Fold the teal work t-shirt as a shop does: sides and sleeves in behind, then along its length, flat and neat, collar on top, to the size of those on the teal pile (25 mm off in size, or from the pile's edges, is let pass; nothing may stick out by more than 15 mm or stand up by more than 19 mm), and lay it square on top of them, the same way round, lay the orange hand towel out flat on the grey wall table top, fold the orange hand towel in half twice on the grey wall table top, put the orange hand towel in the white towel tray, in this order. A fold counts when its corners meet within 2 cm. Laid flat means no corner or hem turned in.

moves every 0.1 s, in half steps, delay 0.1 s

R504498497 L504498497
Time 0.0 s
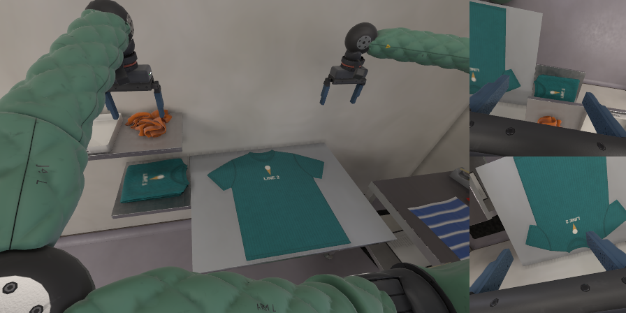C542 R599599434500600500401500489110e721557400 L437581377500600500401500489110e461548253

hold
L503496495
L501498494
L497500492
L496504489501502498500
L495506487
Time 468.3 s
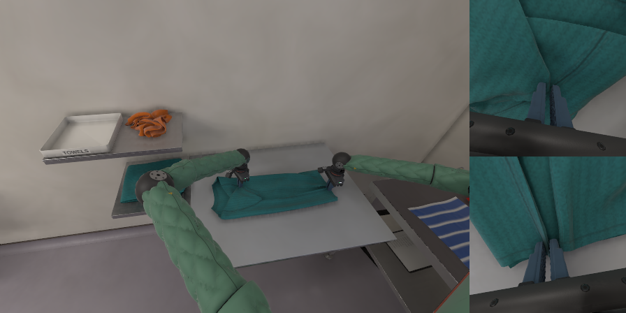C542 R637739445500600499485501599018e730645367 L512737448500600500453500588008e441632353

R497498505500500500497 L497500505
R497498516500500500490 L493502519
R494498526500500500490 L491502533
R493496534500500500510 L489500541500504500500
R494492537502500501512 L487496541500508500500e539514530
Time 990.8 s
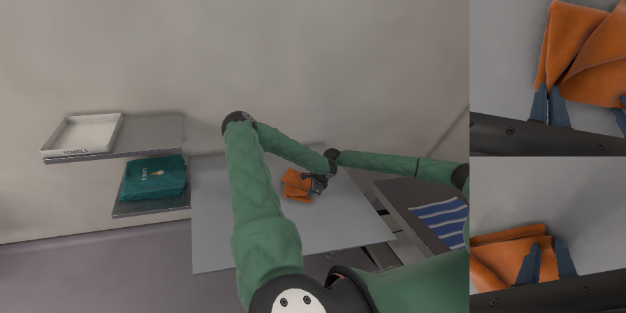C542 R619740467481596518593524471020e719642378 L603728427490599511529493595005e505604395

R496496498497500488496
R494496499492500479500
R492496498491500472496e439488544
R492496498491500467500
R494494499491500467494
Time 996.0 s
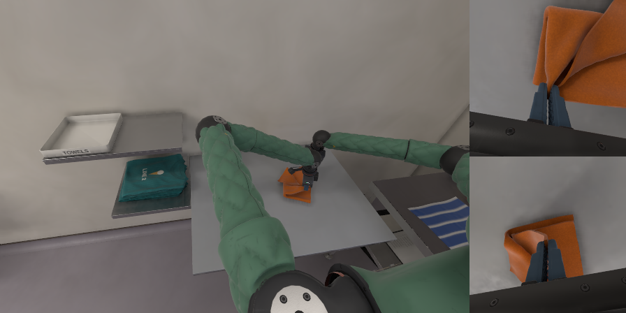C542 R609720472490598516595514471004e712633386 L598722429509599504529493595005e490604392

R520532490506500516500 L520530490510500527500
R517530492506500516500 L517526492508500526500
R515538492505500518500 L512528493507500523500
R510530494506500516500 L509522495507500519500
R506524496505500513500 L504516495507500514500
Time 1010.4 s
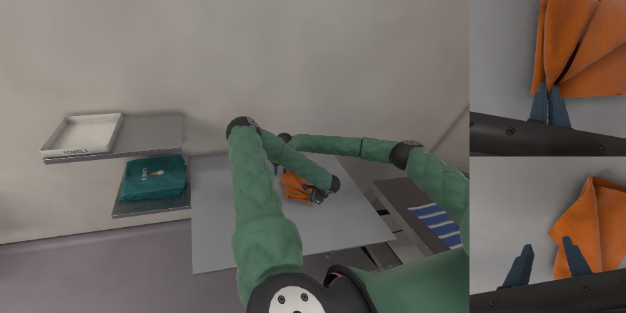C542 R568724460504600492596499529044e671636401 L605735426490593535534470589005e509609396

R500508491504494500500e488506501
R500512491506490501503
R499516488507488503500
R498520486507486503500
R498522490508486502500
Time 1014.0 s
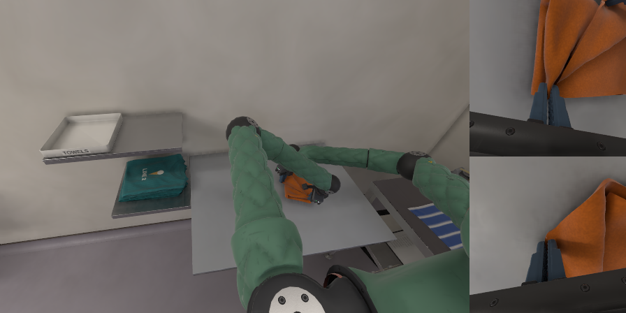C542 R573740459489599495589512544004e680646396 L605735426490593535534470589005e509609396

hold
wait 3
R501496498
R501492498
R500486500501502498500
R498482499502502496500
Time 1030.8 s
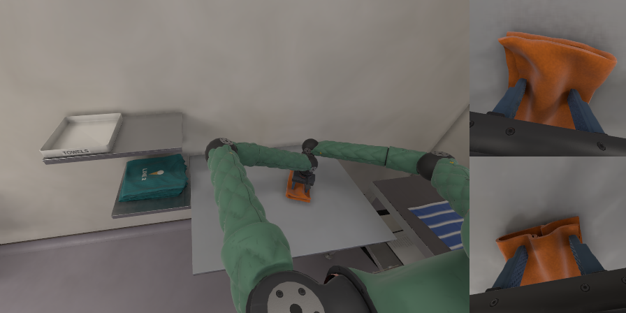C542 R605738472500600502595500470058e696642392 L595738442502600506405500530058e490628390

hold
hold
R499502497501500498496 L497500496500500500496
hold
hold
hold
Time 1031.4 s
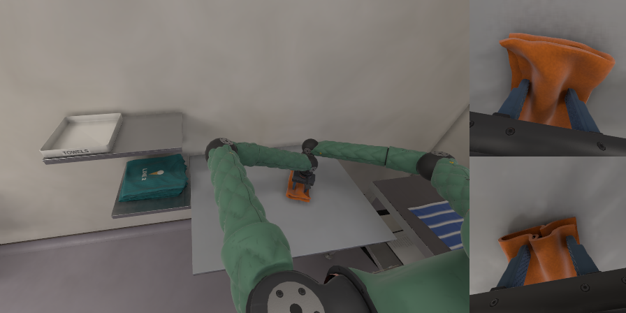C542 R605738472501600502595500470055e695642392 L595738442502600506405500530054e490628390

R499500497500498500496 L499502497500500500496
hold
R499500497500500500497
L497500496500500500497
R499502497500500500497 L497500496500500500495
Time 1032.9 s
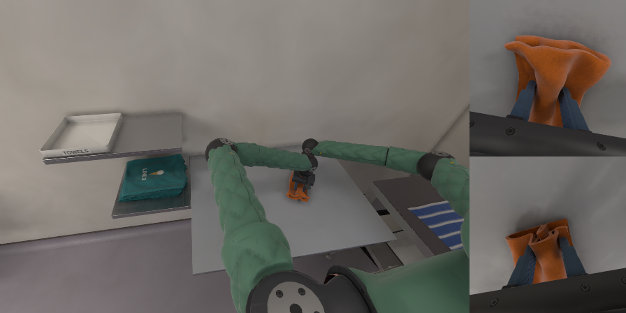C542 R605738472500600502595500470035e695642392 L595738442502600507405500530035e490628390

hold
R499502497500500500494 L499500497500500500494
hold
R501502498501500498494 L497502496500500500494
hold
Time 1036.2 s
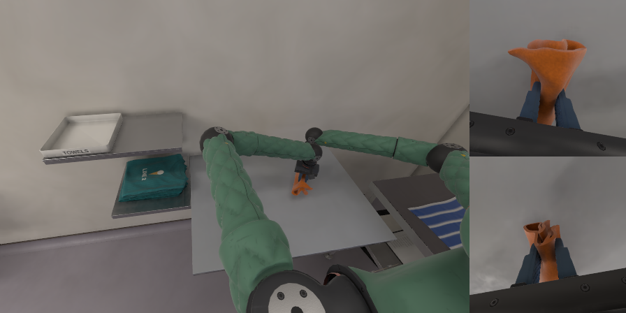C542 R605720472500600502596500470021e700632393 L595720443502600507405500530021e486616391

L499496497
hold
hold
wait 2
R496488498500502500500 L495490497500502500500
R494480499500504500500 L492482498
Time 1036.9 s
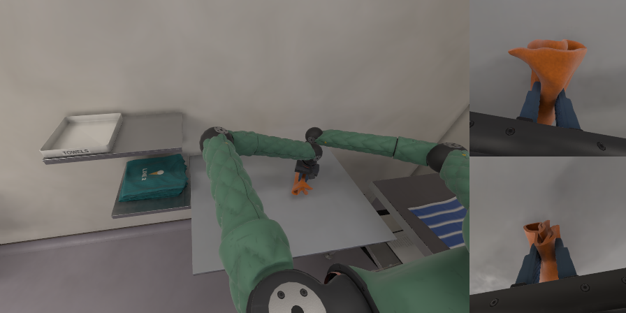C542 R605720472500600502595500470021e700632393 L595719442502600507405500530021e486616391

R492470498500506500500 L487472498500504500500
R490466498501506498500 L483466499500508500500
R487456498501508498500 L478456500500510500500
R483450499500510500500 L475448501499510502500e487478498
R480442500500512500500 L468440502499510502500e484474497
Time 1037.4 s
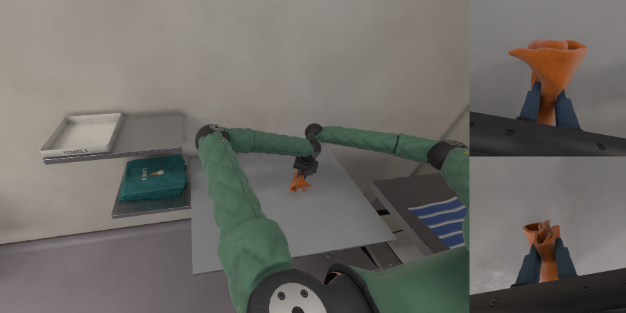C542 R602711472501600502594500465021e699628394 L592711443503600507407500536021e481611390

R478436500500512500500 L463436504498512499500e474472494
R473432501500514500500 L460432505498514499500
R472436498500518500500e470484517 L455436505500518500500
R471432502500518500500 L455432507500518500500
R470438499501518498500 L453438506500518500500
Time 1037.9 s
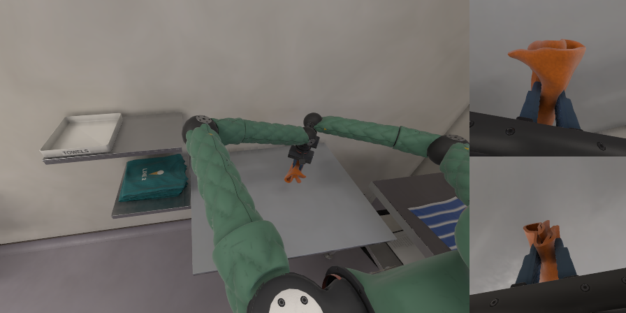C542 R596695472500600502588500453021e697621396 L582695445504600507412500547020e470600386

R468442498501518498500 L453444506499518502500
R470438499500518500500 L451440510499518502500
R468440498500518500500 L451440510500518500500
R468438498500518500500 L449440509500518500500
R466440497500518500500 L450440507500518500500e476482486
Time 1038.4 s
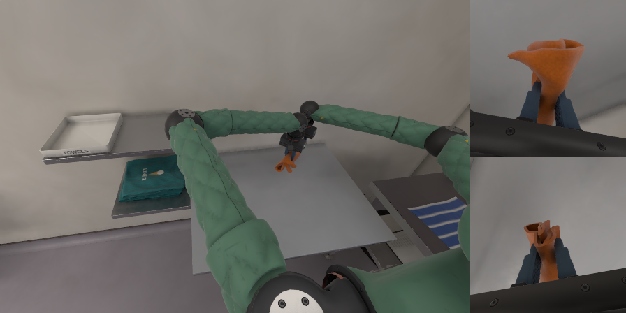C542 R588680472501600501580500440021e691616399 L570680448505600506420500560020e460594381

R466440497500520500500 L450438507500520500500e479480488
R466440497500520500500 L452440508499520502500e478482485
R468440498500520500500 L452442508499518502500e480486486
R469442496501520498500 L450440512500518500500
R466438497501518498500 L452440513500520500500
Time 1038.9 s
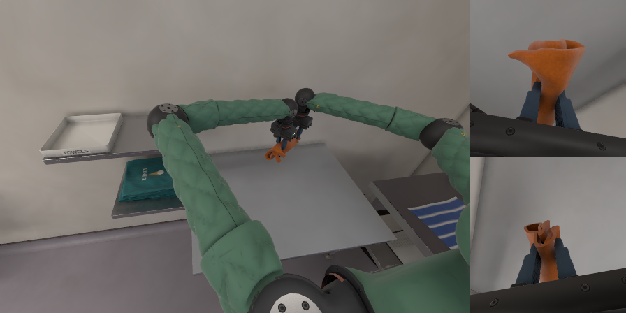C542 R579665472501600501568500427021e685609402 L557665451505600505431500572020e451586375

R466442497500518500500 L453444511499520502500
R464442496500520500500 L450442512499520502500
R467442495500520500500 L453442511500520500500e487488490
R465442495500520500500 L450442512500520500500e489486490
R463442494500522500500 L452440513500522500500
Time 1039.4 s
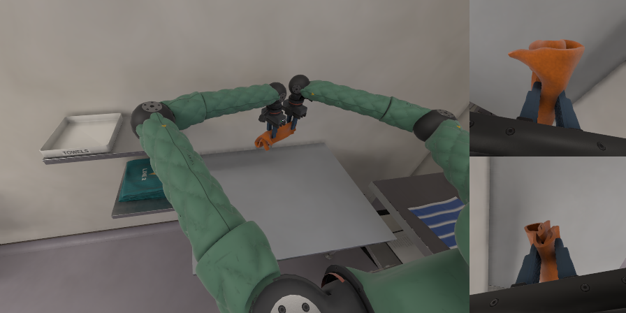C542 R570651472501600501555500417021e677602405 L544651455506600504445500584020e444581369

R465444495501522498500 L452444513499522502500
R462444495500522500500 L449446514499522502500
R461446495500522500500 L448444515502522501500
R461448495502522501500 L450446516502522501500
R461448495503522499500 L451448514499522502500e503490499
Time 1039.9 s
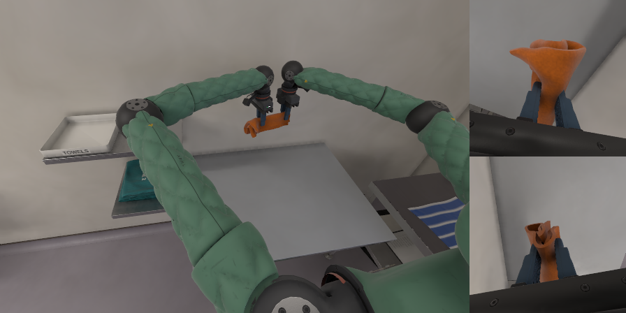C542 R559637471501600500538500407021e667595407 L530637460507600503462500593020e438578365

R465454495501522498500 L456452514499520502500
R468458494500520500500 L459458512502520501500
R474466494500516500500 L466466511502516501500
R478474494500514500500 L472472509499514502500
R484480497500510500500 L480478506499512502500
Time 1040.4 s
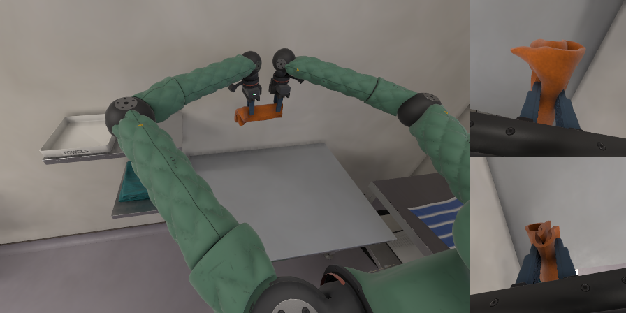C542 R549627470502600501522500402021e658590408 L519627464508600502478500598020e436575362

R490486498500508500500 L487484505
R497490496 L493490501502504501500
hold
hold
hold
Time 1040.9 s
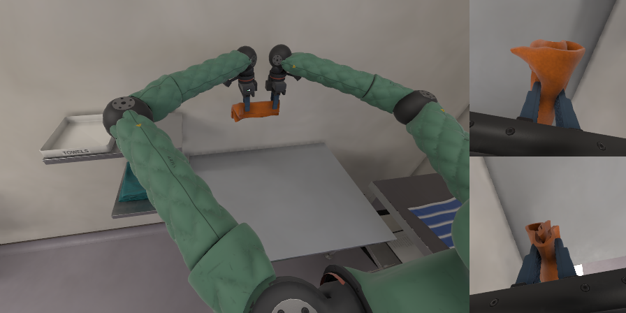C542 R547624470502600500517500402021e656589408 L516624465508600501482500598020e436575362

L504498497
B500502500
B500505500
B500508500
B500512500
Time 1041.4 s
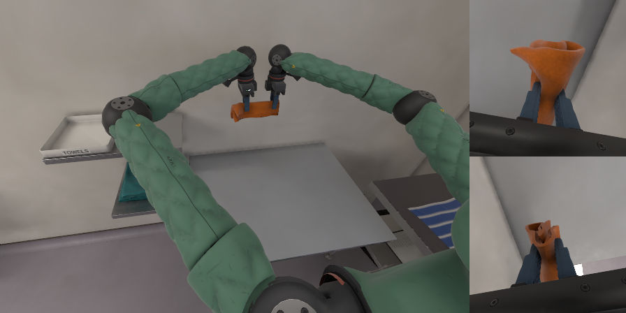C542 R545624470502600500517500402021e653589408 L515624465507600501482500598020e433575361

B500516500
B500520500
B500524500
B500526499
B500530500
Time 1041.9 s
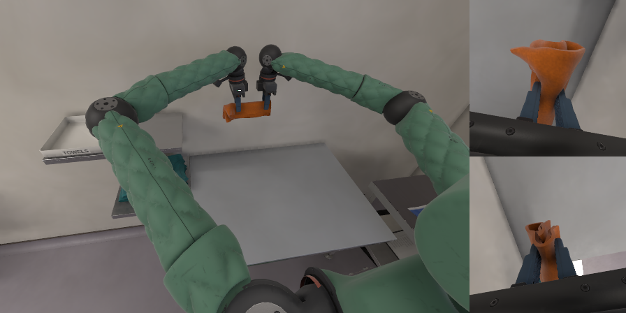C542 R534624469502600500517500402021e643589406 L504624464508600501483500598020e423575360

B500533500
B500536500
B500539500
B500541500
B500544500
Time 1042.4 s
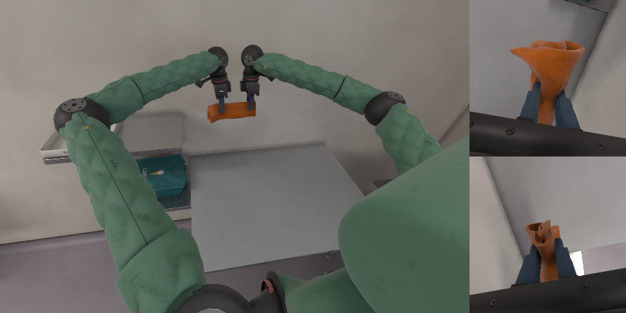C542 R515624467502600500517500402021e624589404 L485624462508600501483500598020e404575358

B500548500
B500549500
B500552500
B500552501
B500554501
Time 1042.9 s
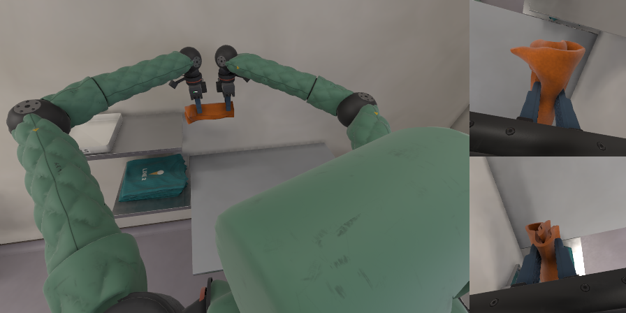C542 R489624464502600500517500402021e598589402 L458625459508600501483500598020e378575356

B500556500
B500557499
B500559500
B500559500
B500560500
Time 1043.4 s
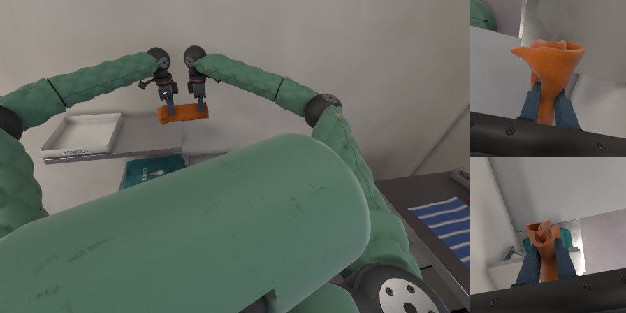C542 R459624461502600500517500402021e568589399 L429624456508600501483500598020e348575353

B500560500
B500560501
B500559500
B500559500
B500558500
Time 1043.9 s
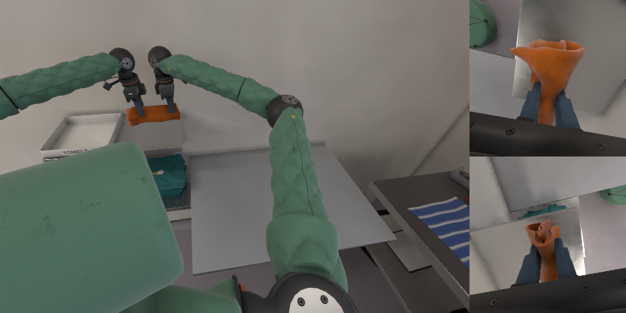C542 R428624458502600500517500401021e537589395 L397624453508600501483500598020e317575349

B500556500
B500555500
B500554500
B500553500
B500550500
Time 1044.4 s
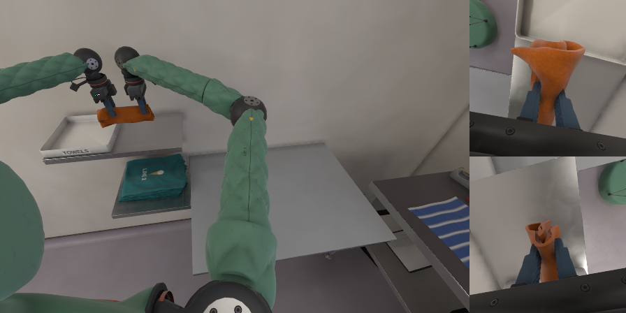C542 R399624455502600500517500401021e508589392 L369624450508600501483500598020e288575346

B500549500
B500547500
B500543500
B500542500
B500540500
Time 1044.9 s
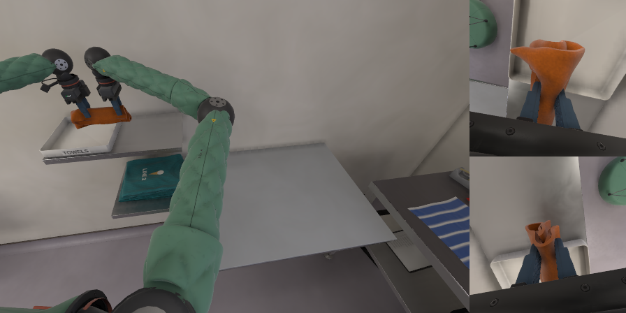C542 R375624452502600500517500401021e485589390 L345624447508600501483500598020e264575344

B500536500
B500533500
B500529500
B500526500
B500523500
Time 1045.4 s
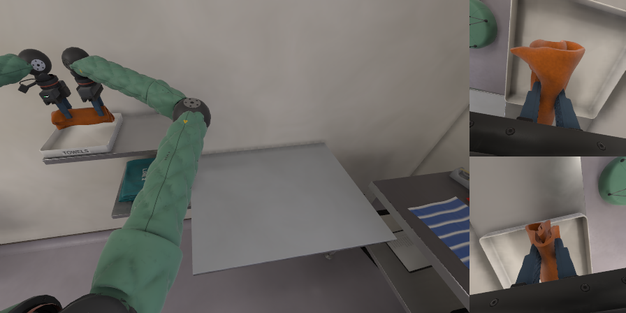C542 R358624450502600500517500402021e468589388 L328625445508600501483500598020e248575342

B500520500
B500516500
B500512500
B500509500
hold
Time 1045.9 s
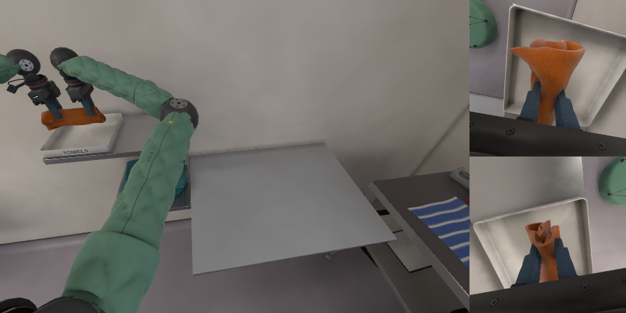C542 R351624449502600500517500402021e460589387 L320624445508600501483500598020e240575341

hold
hold
R504502497 L504502497500500500500
R501508498 L499508497
R501516498 L498516499
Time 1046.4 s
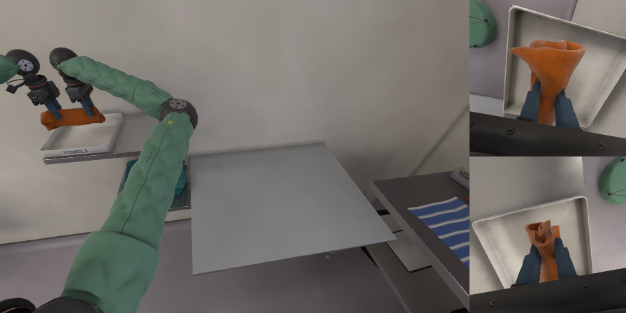C542 R351625449502600500517500402021e459590387 L320625445508600501482500598020e239576341

R502522501 L500520500
R504528502 L503526499
R505534503 L504532500
R506536501 L506536501
R507536499 L507536499e517520519
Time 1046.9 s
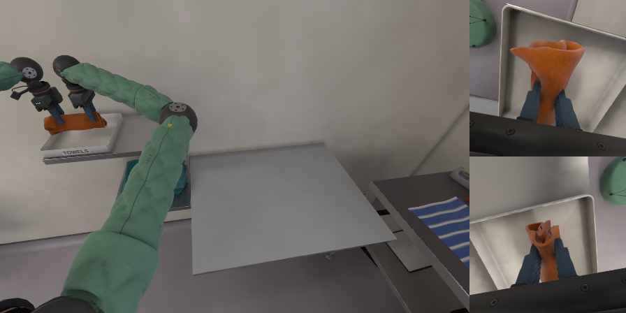C542 R350633450502600500517500402021e459594388 L320633445508600501482500598020e239580342

R507536499 L505534498
R505536498 L504534495
R503536495 L503536493
R504536491 L502534490
R506532483 L505530485
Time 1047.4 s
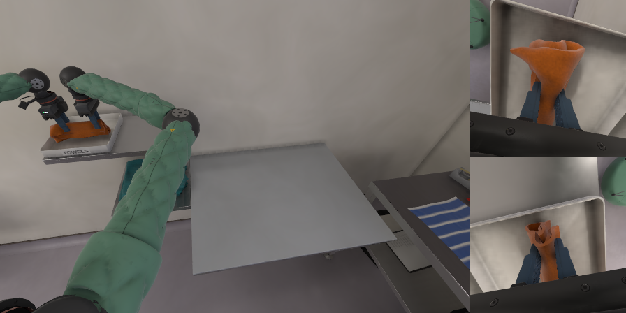C542 R350643450502600500517500402021e461599388 L320643445508600501482500598020e238584342

R508524477 L508524479
R508516473 L507516475
R507510475500500500504 L506508474
R506504478 L506504478
R505502485 L506502483
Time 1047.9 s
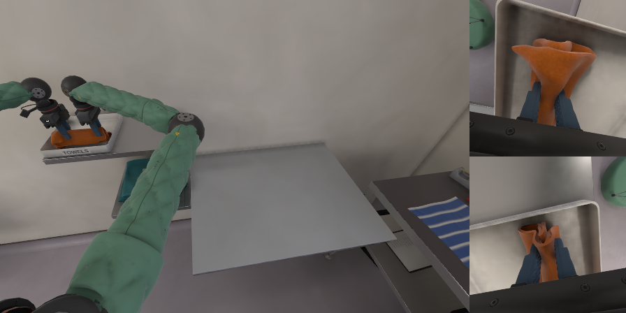C542 R352648444502600501518500402021e464602387 L321648439508600502482500598020e235586340

R504500491
hold
hold
L502496496
hold
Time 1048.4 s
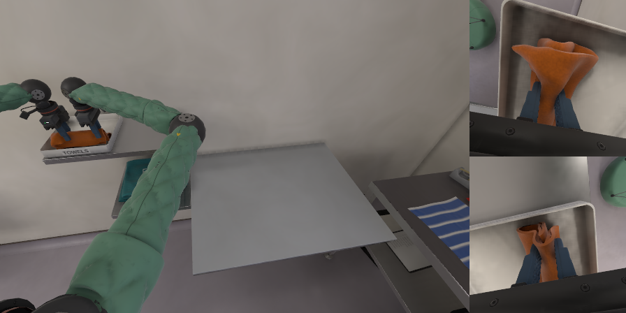C542 R352648444502600500518500402021e465602387 L322648439508600501482500598020e235586340

hold
hold
hold
R502496501 L502496501
R503496504 L501496503e518504517
R502496505 L499496506e520500518
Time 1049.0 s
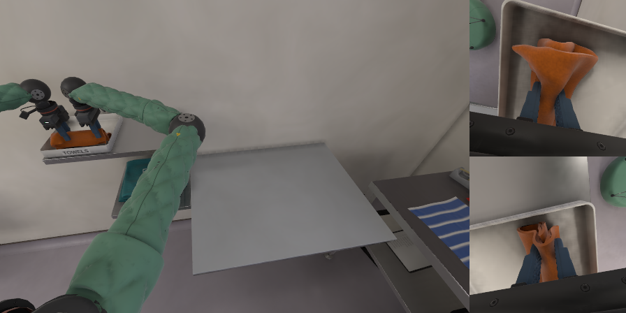C542 R351648444502600500518500402021e464602387 L321648439508600501482500598020e235586340

R501496507 L498496508e518506517
R499496511 L498498510
R499498515 L498498514
R499498515 L498498514
R499498515 L498496514
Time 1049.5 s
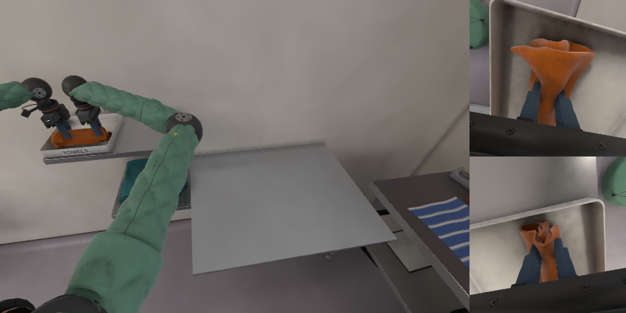C542 R351648448502600500518500402021e462602388 L320648443508600501482500598020e237586342

R499498515 L498498514
R499500515 L498498514
R500500513 L498500513
R502500510 L499500511
R504500506 L501500507
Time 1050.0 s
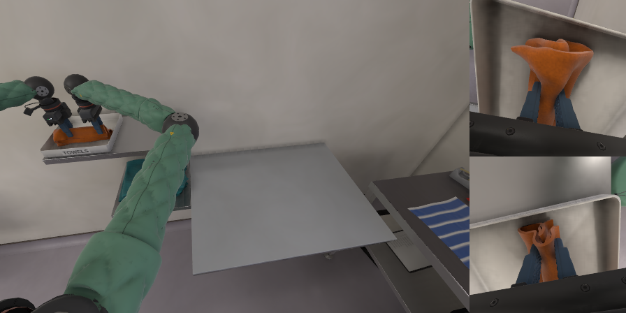C542 R350649452502600500518500402021e459602388 L319649447508600501482500598020e239587343

R505500504 L503498504
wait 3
L501496498
hold
R503498499
L502498501
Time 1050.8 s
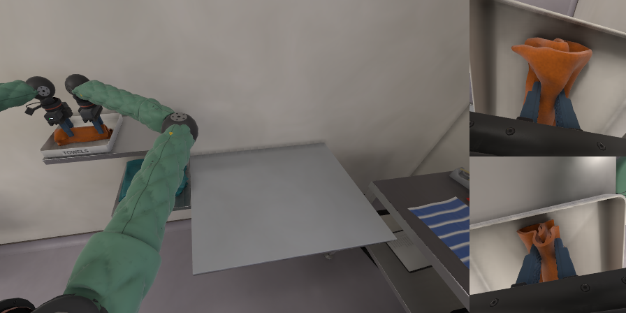C542 R350649453502600500518500402021e459602388 L319649448508600501482500598020e239587344

R503500504 L500500504
R504502506 L501500507
R503504508 L500502509
R502504510 L500504509
R499504511 L498506508
